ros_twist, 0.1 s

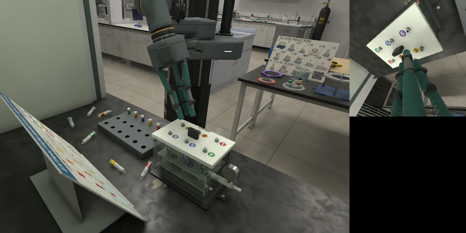R 549 -164 211, 30 29 -91, -63 -65 -42, 23. Camera 1062 -300 485, -86 17 -48, 17 98 5

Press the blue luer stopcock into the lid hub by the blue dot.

twist: {linear: {x: -0.214, y: -0.039, z: -0.065}, angular: {x: -0.39, y: 0.26, z: 0.37}}
gripper: {position: 0.023}
